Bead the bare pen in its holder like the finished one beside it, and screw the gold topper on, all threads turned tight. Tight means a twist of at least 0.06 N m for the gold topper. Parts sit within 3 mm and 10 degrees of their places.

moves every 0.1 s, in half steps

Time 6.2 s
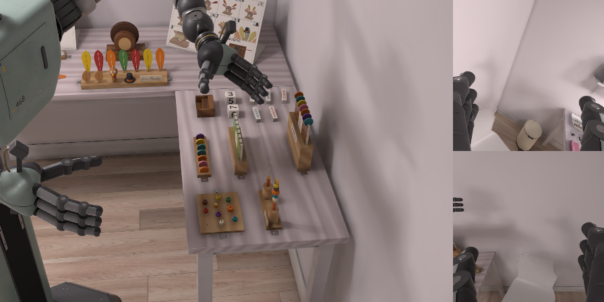C539 R445666428597518514515498401126t500425645i523574647m500574647r477574647e320705414 L508671511536513408412470462126t500576645i523426647m500426647r477426647e456644650

B504500487
hold
hold
hold
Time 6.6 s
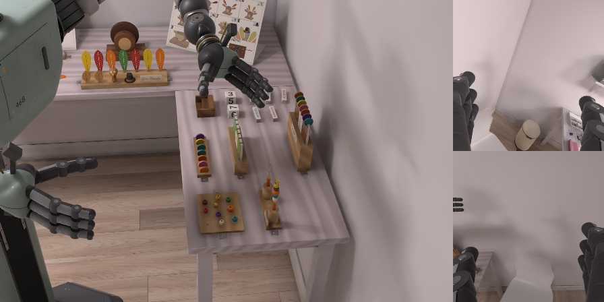C539 R444666427598518513513498401126t500425645i523574647m500574647r477574647e318705414 L507671510534513407412470463126t500576645i523426647m500426647r477426647e460644648

hold
hold
hold
Li500495498r500495498
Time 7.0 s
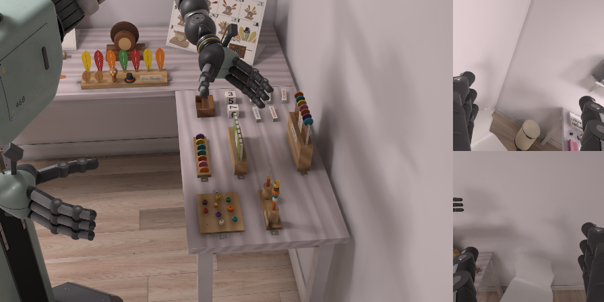C539 R444666427598518513513498401126t500425645i523574647m500574647r477574647e318704414 L508671509534513407412470463126t500576645i523426646m500426647r477426646e460644647

Li500487494r500487494
Li500481490r500477487
Li500485491
Li500487491r500485489
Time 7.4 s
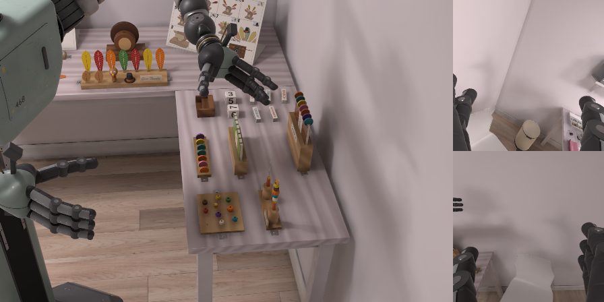C539 R444666427598518513513498401126t500425645i523574647m500574647r477574647e318704414 L508671510534513407412470463126t500576645i523408637m500426647r477404635e460644647

Li500488491r500491493
hold
hold
L496498503485494539500t500498500m500502500
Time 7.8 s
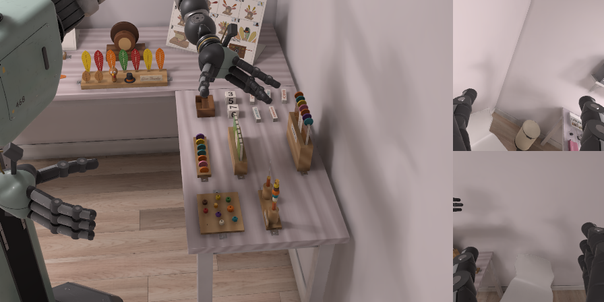C539 R444666427598518513513498401126t500425645i523574647m500574647r477574647e318704414 L508671510534513407413467463126t500576645i523397629m500426647r477398629e460644647

L496498503470488581500t500495500m500505500
L499498504465486594500t500492500m500508500e502512502
L498498502466486590500t500490500m500510500
L498498502478492557500t500490500m500510500
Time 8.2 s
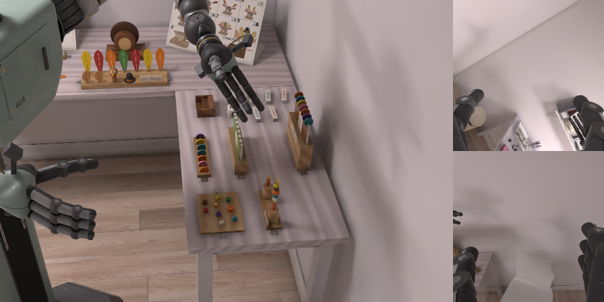C539 R444666427598518513513498401126t500425645i523574647m500574647r477574647e319704414 L508671510535513407457414472112t500566645i523397629m500437647r477398629e460647648

Lt500491500m500511500
Lt500493500m500511500
L496498503500500500500t500494500m500511500
Lt500494499m500511500
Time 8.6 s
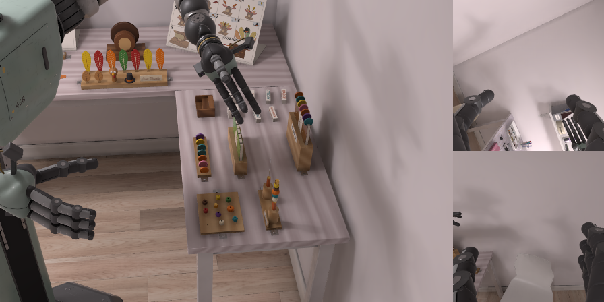C539 R444666427598518513513498401126t500425645i523574647m500574647r477574647e319704414 L508671510534513407460412473093t500559646i523397629m500448647r477398629e460647648

Lt500493499m500511500
Lt500492499m500511500
Lt500492500m500512500
L496496503t500491500m500512500
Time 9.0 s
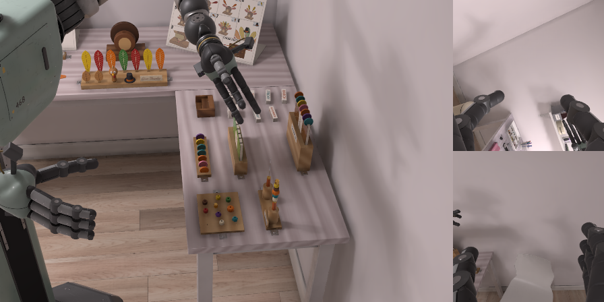C539 R444666427598518513513498401126t500425645i523574647m500574647r477574647e319704414 L508671510534513407460412473069t500550645i523397629m500463647r477398629e460647649

L497496505t500491500m500512500
Lt500491500m500512500
L496498503t500491500m500511500
Lt500490500m500506500
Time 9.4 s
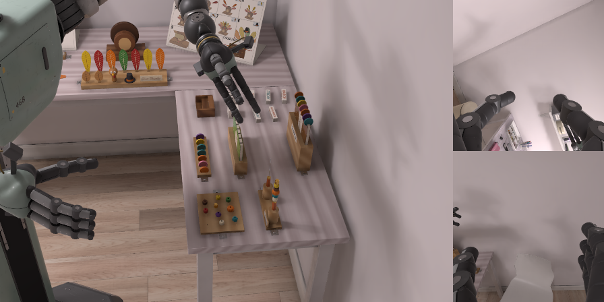C539 R444666427598518513513498401126t500425645i523574647m500574647r477574647e319704414 L507671510534513407460412473046t500540645i523397629m500477647r477398629e460647649

Lt500489500m500504500
Lt500488500
L498500500498498502500t500488500
L498502498497496507500t500497499m500505498
